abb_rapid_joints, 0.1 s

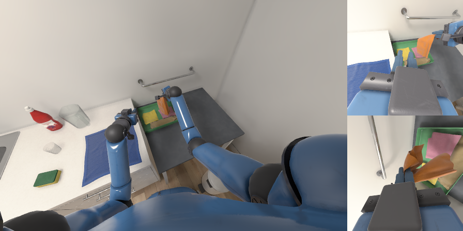R joints -12 33 83 3 -67 75, 761 -63 1046, 73 20 -66, -57 -36 -74, 6. L joints -9 2 137 -1 -76 0, 560 141 1126, 88 -13 -46, -15 -99 0, 16. Torso joints 711. Base. Head -10 52. Camera 104 -13 1630, 60 -11 -79, -17 -98 0
T_ROB_R: MoveAbsJ [-11.7,32.6,82.8,3.2,-66.5,75.1], vmax, fine, tool0;
T_ROB_R: g_MoveTo 6.2;
T_ROB_L: MoveAbsJ [-9.1,2.3,136.6,-0.7,-76.4,0.4], vmax, fine, tool0;
T_ROB_L: g_MoveTo 15.8;
Set_torso [711.3];
Set_base [0.0,0.0,0.0];
Set_head [-10.1,52.1];

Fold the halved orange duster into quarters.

T_ROB_R: MoveAbsJ [-12.4,34.4,79.2,2.1,-61.3,82.3], vmax, fine, tool0;
T_ROB_R: g_MoveTo 5.5;
Set_base [-0.2,-0.1,0.0];
